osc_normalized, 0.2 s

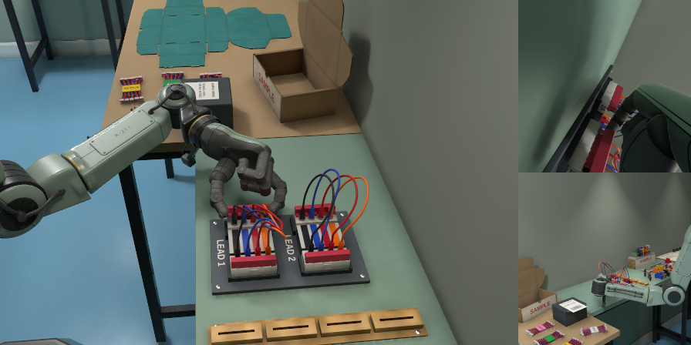R 559 79 53, -2 -97 -24, 100 -2 0, 42, tips 19 14 144, 19 96 142, 8 54 76, -13 52 67. Base. Camera 515 -525 633, 8 77 -64, 100 -9 1

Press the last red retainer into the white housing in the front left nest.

[0.000, 0.000, 0.000, 0.000, 0.000, 0.000, 0.54, 0.000, 0.000, 0.000, 0.000, 0.000, 0.000, 0.000, 0.000, 0.000, 0.000, 0.000, 0.000, 0.000, 0.000, 0.000]
